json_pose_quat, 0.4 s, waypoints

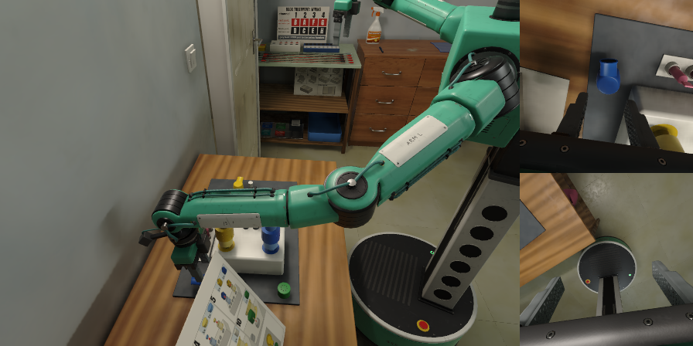R 494 -80 476, 0 0 -100, 0 -100 0, 110. L 561 720 94, -16 -7 -98, 39 -92 0, 46. Base. Camera 197 1049 764, 39 -68 -62, -88 -48 -2
{"right": {"position": [0.494, -0.080, 0.476], "rotation": [0.001, 1.000, 0.000, -0.001], "gripper": 0.110}, "left": {"position": [0.561, 0.720, 0.094], "rotation": [0.019, 0.976, 0.198, -0.085], "gripper": 0.046}, "base": [0.000, 0.000, 0.000]}

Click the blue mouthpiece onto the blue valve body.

{"right": {"position": [0.495, -0.080, 0.475], "rotation": [0.001, 1.000, 0.000, 0.000]}, "left": {"position": [0.563, 0.720, 0.029], "rotation": [0.019, 0.977, 0.196, -0.086]}}
